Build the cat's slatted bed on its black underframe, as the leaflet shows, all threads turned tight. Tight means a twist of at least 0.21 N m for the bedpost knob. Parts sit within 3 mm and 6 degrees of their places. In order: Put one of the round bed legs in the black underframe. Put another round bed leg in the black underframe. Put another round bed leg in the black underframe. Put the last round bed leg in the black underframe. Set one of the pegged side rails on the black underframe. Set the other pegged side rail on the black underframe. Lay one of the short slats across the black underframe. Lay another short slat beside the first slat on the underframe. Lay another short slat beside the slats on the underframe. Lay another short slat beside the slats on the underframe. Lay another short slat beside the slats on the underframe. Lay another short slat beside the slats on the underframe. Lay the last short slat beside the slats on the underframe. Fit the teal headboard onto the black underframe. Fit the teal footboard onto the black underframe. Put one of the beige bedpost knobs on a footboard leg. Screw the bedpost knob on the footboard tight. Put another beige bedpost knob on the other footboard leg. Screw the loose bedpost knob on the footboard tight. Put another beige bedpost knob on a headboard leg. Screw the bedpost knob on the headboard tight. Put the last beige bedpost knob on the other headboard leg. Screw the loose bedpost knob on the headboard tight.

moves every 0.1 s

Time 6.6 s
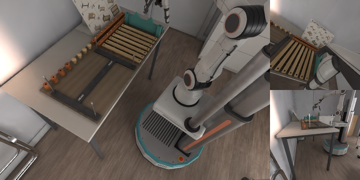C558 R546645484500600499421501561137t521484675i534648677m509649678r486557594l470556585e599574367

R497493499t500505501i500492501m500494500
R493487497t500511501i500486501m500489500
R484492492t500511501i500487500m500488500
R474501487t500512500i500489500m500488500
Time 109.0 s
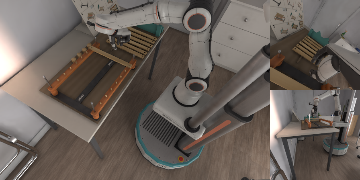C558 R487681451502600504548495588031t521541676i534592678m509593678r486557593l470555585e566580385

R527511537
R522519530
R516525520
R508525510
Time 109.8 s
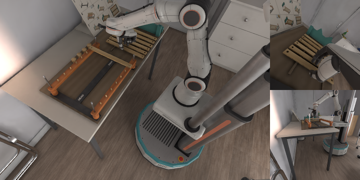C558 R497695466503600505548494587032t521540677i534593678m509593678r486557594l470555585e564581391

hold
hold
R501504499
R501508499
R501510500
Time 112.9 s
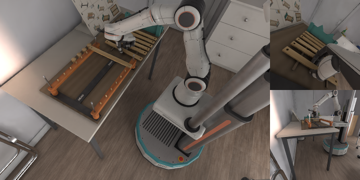C558 R495702463503600505552494585024t522544677i533589678m509589678r486557592l470555584e560583392

Rt503534487i498484495m499483493r500500496l501501496
Rr500500496l501501496
Rr499500496
Rr499501496l500501497
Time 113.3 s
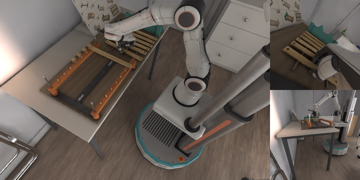C558 R495702463503600505552494585022t522546676i534589678m509589678r486557587l470557578e560583392

R501497500r500501496l500500497
R501488500r500501496l500501497
R501477500
R500464499r499501497l500501497
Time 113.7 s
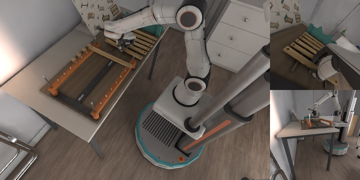C558 R495697463503600505552494586022t522546676i534589678m509589678r486558582l470558575e562582391

R499453498
R496449492t503532488r500502498l500501498
R492452486
R485458476500499500500
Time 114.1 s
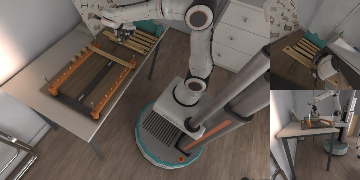C558 R493677460502600505552494585022t522546676i534589678m509589678r486560580l469559572e568579387

R479467467r499502499
R475479461500498499500
R472488458
R471494456499498500500
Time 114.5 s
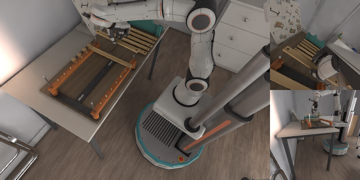C558 R483666444503600506550493586022t522546676i534589678m509589678r485561579l469559572e566579382

R471497455
R473503458499499500500
R475510462499499500500
R481522470
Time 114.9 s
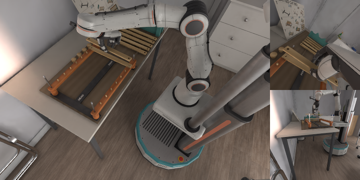C558 R472667426503600506548493587022t522546676i534589678m509589678r485561579l469559572e559582379

R487531479499499501500
R494531490
R499524497
R501513499
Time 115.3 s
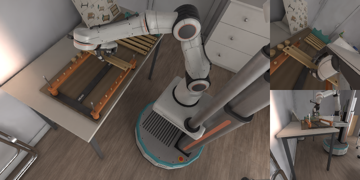C558 R468679420503600506548494588022t522546676i534589678m509589678r485561579l469559572e553585377

R501504500t502532488i497483494
hold
hold
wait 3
R501503500500499500500
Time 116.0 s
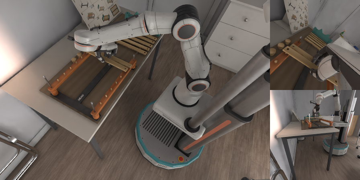C558 R468681420502600505548494588022t521546676i533589678m508589678r485561579l469559572e553585377

R501507500500498499500
R501508499
R501505499502499499500
R501504499504500498500
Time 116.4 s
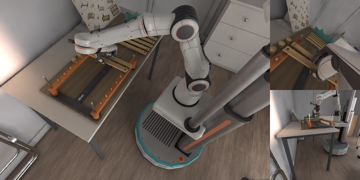C558 R468684419504600507546492589022t521546676i533589678m508589678r485561579l469559572e552586377

R500504499505500498500
R500503499505500497500
R501502499504500497500
hold
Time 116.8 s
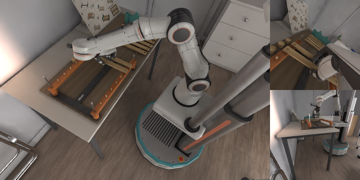C558 R468686419508599514545484588022t521546676i533589678m508589678r485561579l469559572e548588376

R501500500501500500500
hold
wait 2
R501499500t501517495i499491497m500491497
R501498499t499500500i500499500m500499500
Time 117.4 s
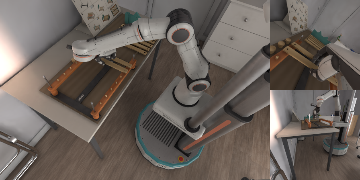C558 R468686419508599515545484588023t521545676i533589678m509589678r485561579l469559572e548588376

Rt500499500i500501500m500501500
Rt500499500i500502500m500502500
Rt500499500i500502500
R501499500t500498500i500502500m500502500
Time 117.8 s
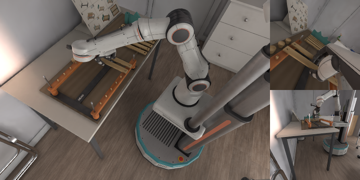C558 R468686419508599515545484588028t521543677i533592678m509592678r485561579l469559572e548588375

Rt500497499i500503499m500503499
Rt500498500i500502500
R501498500t500497500i500500501m500501500r500498506l501498505
R502489500i500499500r500498505l500498504
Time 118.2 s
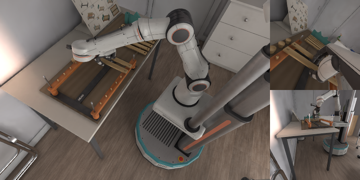C558 R468685419508599514545484588033t521540676i533594678m509594678r486560583l469558575e548588375

R503480502t501499500i500499500m500499500r501497513l501497511
R507478510r500499506l501499505
R513484519499500500500
R521491530498500501500r500500503l501500502
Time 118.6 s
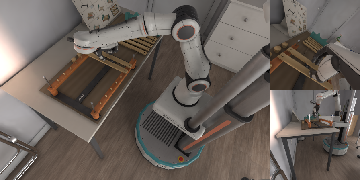C558 R471677424507599513545485588033t522539676i533594678m509593678r486558590l469556581e553585377

R527497539498501501500r500500503l500500502
R530500544498501501500l500500502
R530500545498500502500r500499501l500499502
R531500545499500502500l501499501
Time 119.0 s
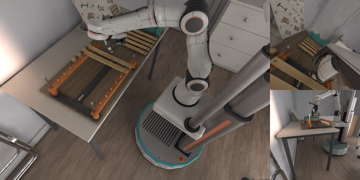C558 R482678443505599509546489588033t522539676i533594678m509593678r486557594l469555584e561581382

R531500545499501501500
R531500545499501501500
R530501545499501501500
R529506542499500501500
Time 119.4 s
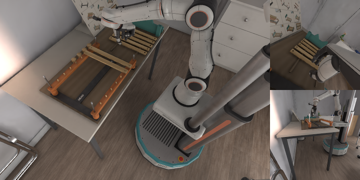C558 R494679463504600506547493588033t522539676i533594678m509593678r486557594l470555584e568579387

R526513538
R521524530500501501500
R514532519
R507532510
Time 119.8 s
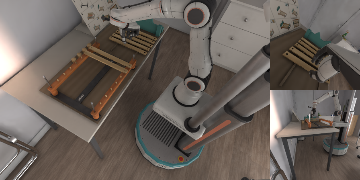C558 R502690474503600504548495588033t522539676i533594678m509593678r486557594l470555584e568580392

R503525503
R501513500
R501504499
hold
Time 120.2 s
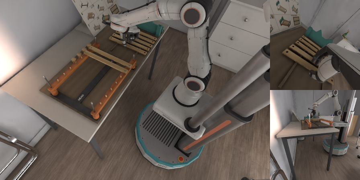C558 R502695475503600505548494588033t522539676i533594678m509593678r486557594l470555584e566581393

hold
hold
R500504500
R500508500
R501510500
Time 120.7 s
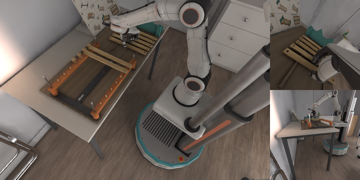C558 R502697475503600505548494588033t522539676i533594678m509593678r486557594l470555584e565582394

R501508499
R499504496
R497501493
R496499492
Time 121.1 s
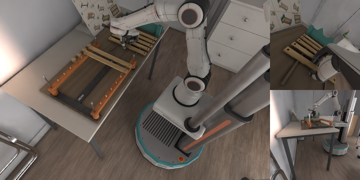C558 R501699473503600505548494588033t522539676i533594678m509593678r486557594l470555584e564582394

R497499493
R501499499
R504499505
R504503506
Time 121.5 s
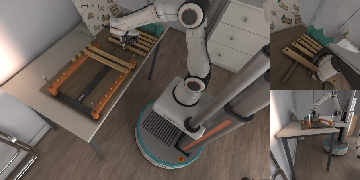C558 R501699473503600505548494588033t522539676i533594678m509593678r486557594l470555584e564582394

R502506502t500502500i500497500m500498500
R501505500t500504500i500495500m500496500
R501502500i500495500m500496500
Rt500503500i500494500m500495500
